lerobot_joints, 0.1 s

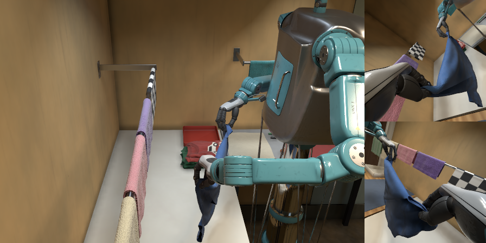R joints -15 31 -36 130 6 -41 32, 285 -54 357, 15 42 -89, 89 34 30, 0, tips 15 40 123, 20 55 125, 5 54 123. L joints 1 49 4 89 103 -70 -84, 402 362 394, 27 -25 -93, -32 89 -33, 0, tips 13 -42 124, 26 -47 125, 4 -53 126. Torso joints 623. Base. Camera 453 1142 986, 1 -89 -45, -100 -1 0
{"right_j1.pos": -15.3, "right_j2.pos": 30.9, "right_j3.pos": -35.7, "right_j4.pos": 130.3, "right_j5.pos": 5.9, "right_j6.pos": -41.2, "right_j7.pos": 32.4, "right_grip.pos": 0, "right_thumb_x.pos": 15.2, "right_thumb_y.pos": 40.2, "right_thumb_z.pos": 122.8, "right_index_x.pos": 20.2, "right_index_y.pos": 54.6, "right_index_z.pos": 124.8, "right_middle_x.pos": 4.8, "right_middle_y.pos": 53.6, "right_middle_z.pos": 123.3, "left_j1.pos": 0.9, "left_j2.pos": 49.4, "left_j3.pos": 3.7, "left_j4.pos": 88.5, "left_j5.pos": 102.9, "left_j6.pos": -70.2, "left_j7.pos": -84.3, "left_grip.pos": 0, "left_thumb_x.pos": 12.8, "left_thumb_y.pos": -42.3, "left_thumb_z.pos": 123.9, "left_index_x.pos": 25.7, "left_index_y.pos": -46.8, "left_index_z.pos": 124.6, "left_middle_x.pos": 3.8, "left_middle_y.pos": -52.7, "left_middle_z.pos": 126.1, "t1.pos": 623.4, "forward.pos": 0.0, "left.pos": 0.0, "turn_left.pos": 0.0}

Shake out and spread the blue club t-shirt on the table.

{"right_j1.pos": -14.7, "right_j2.pos": 31.6, "right_j3.pos": -36.2, "right_j4.pos": 130.4, "right_j5.pos": 6.8, "right_j6.pos": -41.1, "right_j7.pos": 31.9, "right_grip.pos": 0, "right_thumb_x.pos": 16.6, "right_thumb_y.pos": 51.5, "right_thumb_z.pos": 118.4, "right_index_x.pos": 19.9, "right_index_y.pos": 44.6, "right_index_z.pos": 120.8, "right_middle_x.pos": 4.9, "right_middle_y.pos": 51.4, "right_middle_z.pos": 122.3, "left_j1.pos": 0.8, "left_j2.pos": 49.3, "left_j3.pos": 3.7, "left_j4.pos": 88.4, "left_j5.pos": 102.9, "left_j6.pos": -70.1, "left_j7.pos": -84.5, "left_grip.pos": 0, "left_thumb_x.pos": 17.1, "left_thumb_y.pos": -63.2, "left_thumb_z.pos": 115.0, "left_index_x.pos": 19.7, "left_index_y.pos": -36.0, "left_index_z.pos": 119.3, "left_middle_x.pos": 4.5, "left_middle_y.pos": -43.9, "left_middle_z.pos": 121.5, "t1.pos": 623.4, "forward.pos": 0.0, "left.pos": 0.0, "turn_left.pos": 0.0}
